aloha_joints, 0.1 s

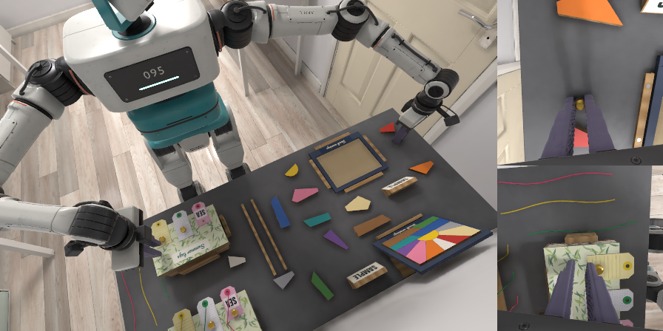R joints 87 41 -86 102 -92 92 -20, 459 -174 924, 0 0 -100, -99 15 0, 16. L joints 66 78 -84 52 97 -74 -12, 376 689 812, 0 0 -100, 26 -96 0, 15. Torso joints 362. Base. Camera 680 73 1598, -47 10 -88, 36 93 -9
[1.152, 1.353, -1.461, 0.900, 1.687, -1.283, -0.207, 0.12, 1.510, 0.708, -1.503, 1.778, -1.605, 1.607, -0.352, 0.13, 0.362, 0.000, 0.000, 0.000]

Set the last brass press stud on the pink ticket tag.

[1.149, 1.350, -1.463, 0.894, 1.688, -1.280, -0.210, 0.00, 1.506, 0.756, -1.502, 1.740, -1.608, 1.605, -0.805, 0.15, 0.362, 0.000, 0.000, 0.000]
